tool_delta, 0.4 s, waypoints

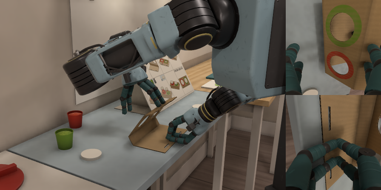R 104 435 967, -65 69 32, -62 -72 31, 0, tips 18 1 128, 19 10 132, -19 9 132, -19 0 127. L 2 345 1018, 30 94 -15, 84 -34 -42, 112, tips 19 66 131, 19 -66 131, -19 -66 131, -19 67 131. Base. Camera 1307, 0 29 96, 100 0 0

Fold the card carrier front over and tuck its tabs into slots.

R495505481501500500500t500506497i500479489m500479489r500509496 L499512521498500500500t500500500i500500500m500500500r500499501 B500500500
